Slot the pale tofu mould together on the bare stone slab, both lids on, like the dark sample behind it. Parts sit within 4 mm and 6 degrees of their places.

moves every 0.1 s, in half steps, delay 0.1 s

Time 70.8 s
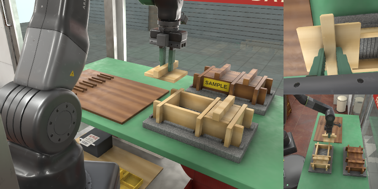C525 R524574452500600500582500443019e474463395

R551504411
R550512416
R546522423
R530530446
R515532471
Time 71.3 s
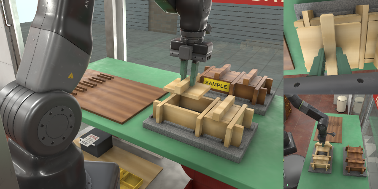C525 R538579429500600500582500443019e481461386

R503520490
R499506497
hold
hold
R498506499
R498514499
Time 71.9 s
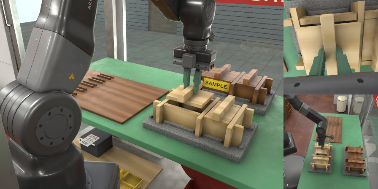C525 R539582428500600500582500443019e482462387

R498516499
R497516501500502500500
R497516501
R498514499500500500523
R498510499
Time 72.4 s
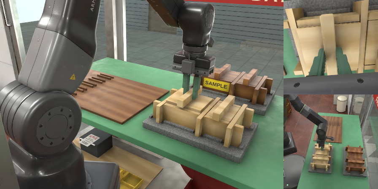C525 R539587428500600500582500442019e485463390

R498506499
hold
hold
hold
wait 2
R498474499
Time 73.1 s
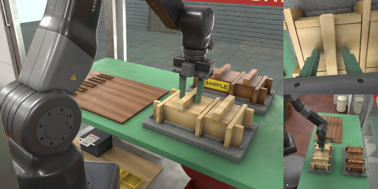C525 R539588428500600500582500442042e485464391

R497448498
R489422491
R479408480
R462408466
R448420455
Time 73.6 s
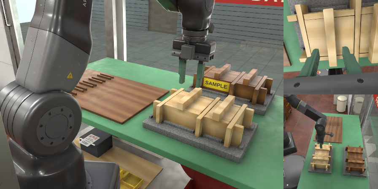C525 R537573426500600500582500442042e477459381

R435438445
R430456442
R441474451
R459486464
R479494480
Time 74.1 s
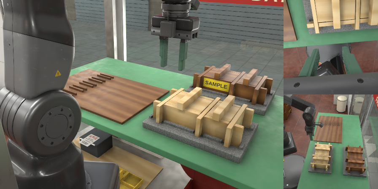C525 R520557411501600500582500442042e457453358

hold
hold
hold
hold
hold
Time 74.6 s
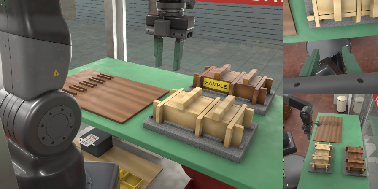C525 R518557409500600500582500442042e457453357

hold
hold
hold
hold
hold
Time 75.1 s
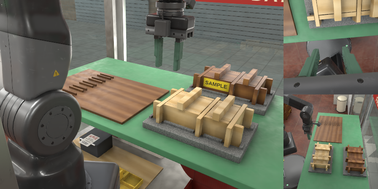C525 R518557409500600500582500442042e457453358

hold
hold
hold
hold
hold
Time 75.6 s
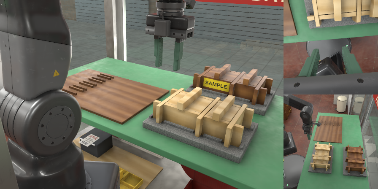C525 R518557409500600500582500442042e457453358

done
